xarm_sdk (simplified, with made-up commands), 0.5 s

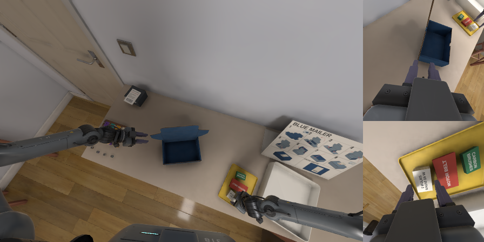R 104 -331 932, 0 0 -100, 80 -60 0, 57. L 385 232 1074, 14 -71 -69, -96 -27 7, 29. Base. Head 5 69. Camera 216 5 1840, 36 3 -93, 9 -100 0
right.set_servo_cartesian([104.3, -330.6, 932.4, 179.9, 0.0, 53.4])
right.set_gripper_position(513)
left.set_servo_cartesian([384.7, 232.4, 1074.2, 174.1, -45.8, -70.4])
left.set_gripper_position(262)
base.move(0.0, 0.0, 0.0)
head.move(5.1, 68.7)

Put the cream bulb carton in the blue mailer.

right.set_servo_cartesian([104.2, -330.7, 932.4, 179.9, 0.0, 53.4])
left.set_servo_cartesian([400.3, 235.6, 1077.0, 176.7, -46.8, -76.8])
head.move(5.3, 68.7)
